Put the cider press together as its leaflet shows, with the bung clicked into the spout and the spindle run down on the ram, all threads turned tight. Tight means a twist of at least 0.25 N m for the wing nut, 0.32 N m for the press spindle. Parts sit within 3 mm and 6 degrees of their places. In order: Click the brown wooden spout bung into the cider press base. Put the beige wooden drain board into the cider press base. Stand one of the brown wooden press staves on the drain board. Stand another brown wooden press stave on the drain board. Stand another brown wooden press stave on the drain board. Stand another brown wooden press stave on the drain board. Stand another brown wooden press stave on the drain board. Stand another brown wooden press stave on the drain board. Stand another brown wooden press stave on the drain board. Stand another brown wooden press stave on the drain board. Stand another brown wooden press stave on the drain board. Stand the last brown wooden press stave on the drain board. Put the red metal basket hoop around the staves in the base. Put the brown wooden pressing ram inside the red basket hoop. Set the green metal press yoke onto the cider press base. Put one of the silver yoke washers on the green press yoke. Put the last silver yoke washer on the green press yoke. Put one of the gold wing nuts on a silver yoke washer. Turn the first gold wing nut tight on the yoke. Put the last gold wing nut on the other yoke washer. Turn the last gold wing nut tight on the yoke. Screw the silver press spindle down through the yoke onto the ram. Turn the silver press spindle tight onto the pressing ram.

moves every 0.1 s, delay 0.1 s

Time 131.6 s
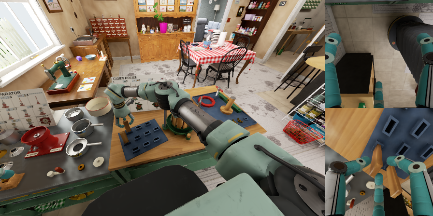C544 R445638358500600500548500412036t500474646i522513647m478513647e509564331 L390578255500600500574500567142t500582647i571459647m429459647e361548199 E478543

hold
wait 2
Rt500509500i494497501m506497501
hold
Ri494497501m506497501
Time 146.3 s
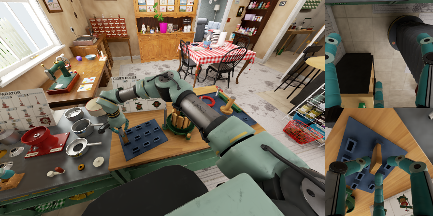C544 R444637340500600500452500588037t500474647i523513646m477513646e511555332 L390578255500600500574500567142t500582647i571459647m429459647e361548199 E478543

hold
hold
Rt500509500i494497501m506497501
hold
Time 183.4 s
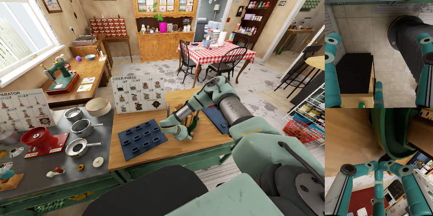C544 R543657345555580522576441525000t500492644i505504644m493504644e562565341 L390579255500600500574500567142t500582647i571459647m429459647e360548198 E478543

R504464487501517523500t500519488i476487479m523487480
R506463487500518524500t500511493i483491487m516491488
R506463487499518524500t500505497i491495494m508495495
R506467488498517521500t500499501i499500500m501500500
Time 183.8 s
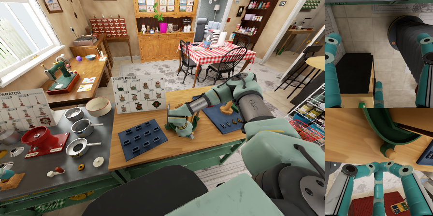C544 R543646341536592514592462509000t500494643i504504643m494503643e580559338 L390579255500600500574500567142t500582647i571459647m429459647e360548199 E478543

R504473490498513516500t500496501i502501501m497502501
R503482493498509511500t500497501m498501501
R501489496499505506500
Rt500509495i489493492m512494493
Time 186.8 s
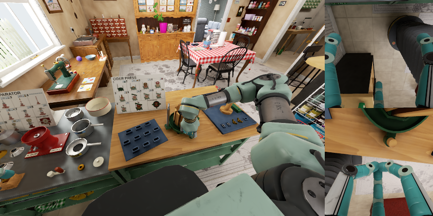C544 R543638337519598508598481494000t500493644i504504643m493502643e598556330 L390579255500600500574500567142t500582647i571459647m429459647e360548199 E478543

Rt500499501m499501501
Rt500501500i499499500m501500500
Rt500513493i485492489m515492490
Rt500523485i474486476m526486477
hold
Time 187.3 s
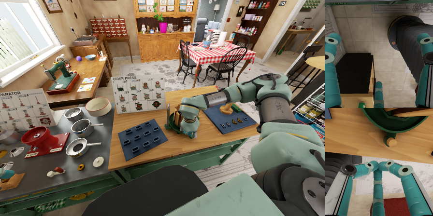C544 R543638337519598508598481494000t500492644i504504644m492502644e598556330 L390579255500600500574500567142t500582647i571459647m429459647e360548199 E478543

Rt500514492i483490486m517491487
Rt500507496i491493493m509495494
Rt500501499i499498499m502499499
Rt500497501i504500502m497501502
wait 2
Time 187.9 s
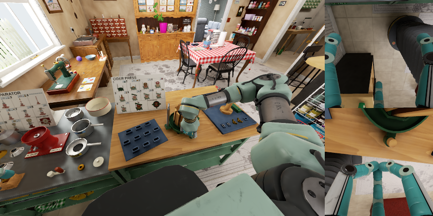C544 R543638337519598508598481494002t500491644i506505644m490502644e598556330 L390579255500600500574500567142t500582647i571459647m429459647e360548199 E478543

Rt500507497i492494495m509496495
Rt500518490i478487483m522488484
Rt500525483i471483472m529484473
Rt500518488i479487481m522489482
Rt500511493i487491489m514493490
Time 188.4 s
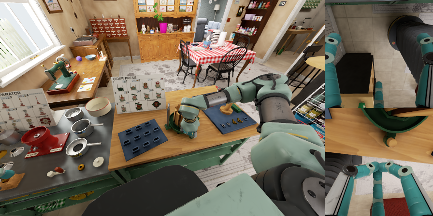C544 R543638337519598508598481494000t500493644i503504643m492501643e598556330 L390579255500600500574500567142t500582647i571459647m429459647e360548199 E478543

Rt500504497i494496496m507498496
Rt500499500i500499500m501501500
R501495499500502500500t500494501i505502502m496504502
R501490499500505501500t500482502i517510503m485511503
R501479500501511503500t500475502i527516503m476516503
R501469499502516504500t500477501i524514502m478513502
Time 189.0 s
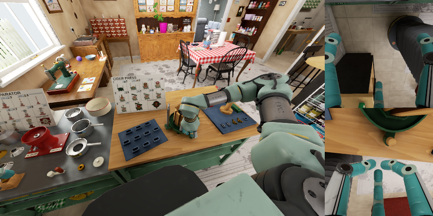C544 R543636337519598507598482491021t500480646i514510646m483508646e598555329 L390579255500600500574500567142t500582647i571459647m429459647e360548199 E478543

R502462499503520504500t500487500i514508500m487508500
R501459499503522504500t500496500i505502500m496503500
R501465499502519504500
R501473499501514503500i500499500m501500500
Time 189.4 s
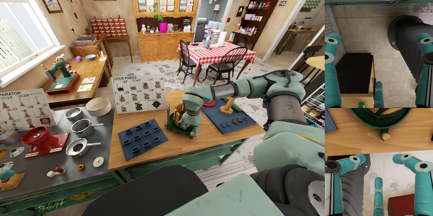C543 R544624338516599507594487469059t500463646i532520647m467519647e602551327 L390579255500600500574500567142t500582647i571459647m429459647e360548199 E478543

R501484499500508502500t500501500
R501492500500504501500i499499500m502499500
hold
Ri499499500
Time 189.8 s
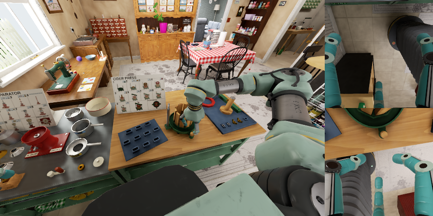C543 R544619338514599506591489460057t500464646i532519647m468518647e604549325 L390579255500600500574500567142t500582647i571459647m429459647e360548199 E478543

hold
Rt500501500i499499499m501500500
B500499500
B500493501
B501484503
B502474505
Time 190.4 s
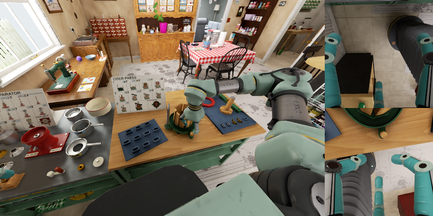C543 R544619338514599506591489459055t500465646i530518646m469518647e605549326 L390579255500600500574500567142t500582647i571459647m429459647e361548199 E478543

B502465507
R505501501 B502456509
B503448510
B504440513
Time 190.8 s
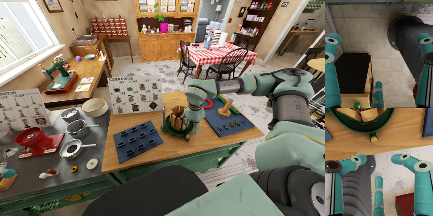C544 R545619338514599505591489460054t500465646i530518646m469518647e607549325 L391579255500600500574500567142t500582647i571459647m429459647e362548199 E478543

B504436513
B503431511
B503429512
B504429514
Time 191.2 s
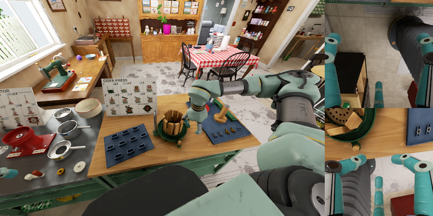C543 R549618339514599506591489460054t500465646i530518646m469518647e615550327 L395579256500600501574499567142t500582647i571459647m429459647e367548206 E478543

B505430515
B505432514
B505435513
B504439512
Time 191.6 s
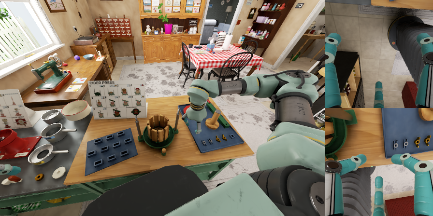C543 R548620339514599505591489460054t500465646i530518646m469518647e611550324 L394579257500600499574501567142t500582647i571459647m429459647e364548204 E478543

B503445511
B502451510
B502456510
B502466507
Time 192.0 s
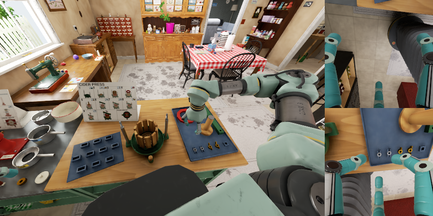C544 R547620337514599505591489459054t500465646i530518646m469518647e609550321 L393578255499600499574501567142t500582647i571459647m429459647e363548199 E478543

B501478504
B501488502
hold
hold
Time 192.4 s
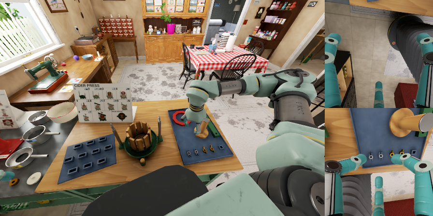C543 R545619337514599506591490460054t500465646i530518646m469518647e607550325 L391579254500600500574500567142t500582647i571459647m429459647e362549199 E478543

hold
hold
hold
R503506505500504501500 L504500499
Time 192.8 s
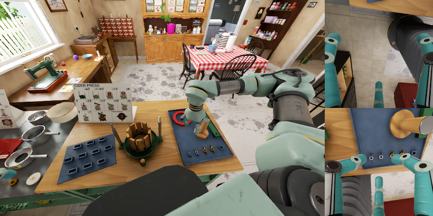C544 R546619338514599505591489460054t500465646i530518646m469518647e608550324 L392579255500600500574500567142t500582647i571459647m429459647e363549200 E478543

R502512512501509502500
R502523526501519504500
R503533537502528505500
R504543547502536507500
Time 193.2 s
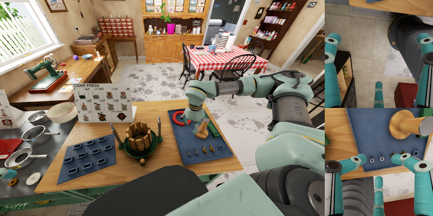C543 R546622341513599505587491452054t500465646i530518646m469518647e608552325 L392579255500600500574500567142t500582647i571459647m429459647e362549200 E478543

R505548553502540508500
R505551556502542508500
R505551557501543507500
R504549551500539506500
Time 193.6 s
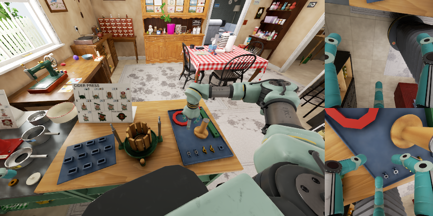C543 R547637358507600502559498420054t500465646i530518646m469518647e606562326 L392579255500600500574500567142t500582647i571459647m429459647e362549200 E478543

R503544543500533505500
R503534530501523504500
R502524518501514503500
R502513508501507502500
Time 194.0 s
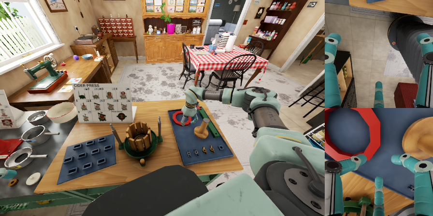C544 R547652373501600499523499403054t500465646i530518646m469518647e599571329 L392579255500600500574500567142t500582647i571459647m429459647e362549200 E478543

R501506503
hold
hold
hold
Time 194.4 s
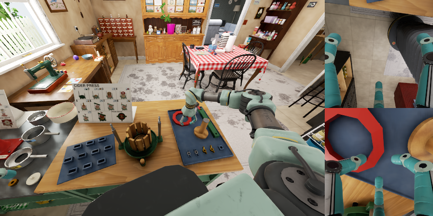C544 R547655375500600500517500401054t500465646i530518646m469518647e598574329 L392579255500600500574500567142t500582647i571459647m429459647e362549200 E478543

hold
hold
R501502499
R501503500
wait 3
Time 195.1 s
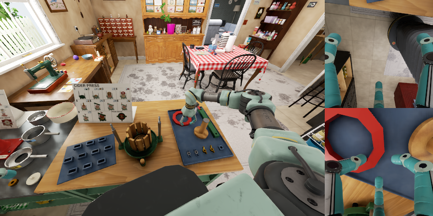C543 R547655375500600500517500401054t500465646i530518646m469518647e598574329 L392579255500600500574500567142t500582647i571459647m429459647e362549200 E478543

R501506499
R500512499
R500520499
R500524500
R501524500
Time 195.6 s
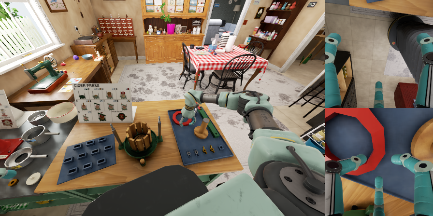C543 R547658375500600500517500401054t500465646i530518646m469518647e597576329 L392579255500600500574500567142t500582647i571459647m429459647e362549200 E478543

R501519500
hold
hold
hold
